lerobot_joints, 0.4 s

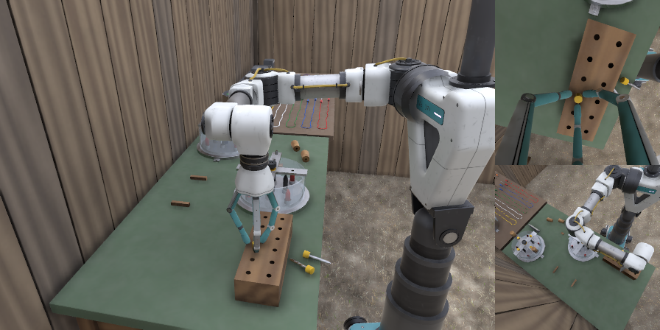R joints 90 18 -85 97 -94 94 106, 462 59 78, 0 0 -100, -88 48 0, 27, tips 0 -20 199, 17 9 199, -17 10 200. Torso joints 305. Base. Camera 489 738 625, -2 -89 -45, -100 3 -2
{"j1.pos": 89.9, "j2.pos": 18.3, "j3.pos": -84.9, "j4.pos": 96.6, "j5.pos": -94.1, "j6.pos": 94.2, "j7.pos": 106.3, "grip.pos": 15, "thumb_x.pos": 0.0, "thumb_y.pos": -20.0, "thumb_z.pos": 199.3, "index_x.pos": 16.8, "index_y.pos": 9.4, "index_z.pos": 199.1, "middle_x.pos": -17.1, "middle_y.pos": 10.1, "middle_z.pos": 199.5, "t1.pos": 304.5, "forward.pos": 0.0, "left.pos": 0.0, "turn_left.pos": 0.0}

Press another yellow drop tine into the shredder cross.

{"j1.pos": 89.9, "j2.pos": 18.3, "j3.pos": -84.9, "j4.pos": 96.6, "j5.pos": -94.1, "j6.pos": 94.2, "j7.pos": 106.3, "grip.pos": 7, "thumb_x.pos": 0.0, "thumb_y.pos": -11.6, "thumb_z.pos": 199.3, "index_x.pos": 10.3, "index_y.pos": 6.1, "index_z.pos": 199.1, "middle_x.pos": -9.5, "middle_y.pos": 6.0, "middle_z.pos": 199.5, "t1.pos": 304.5, "forward.pos": 0.0, "left.pos": 0.1, "turn_left.pos": 0.0}
